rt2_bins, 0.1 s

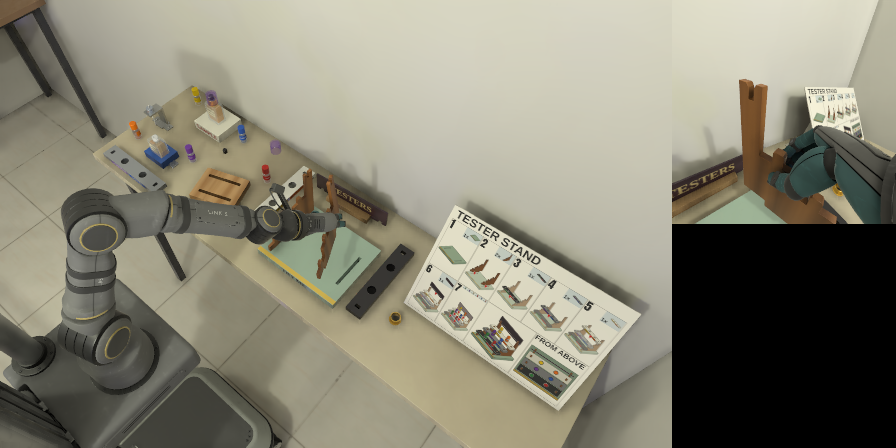R 577 -151 199, 55 26 -79, 52 -85 9, 3, tips 14 32 103, 18 48 103, 5 46 101. Base. Camera 63 -589 1171, 44 36 -83, 64 -77 0

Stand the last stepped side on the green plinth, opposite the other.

0 134 118 121 130 131 110 255 128 128 128 128 128 128 128 128 128 128 128 128
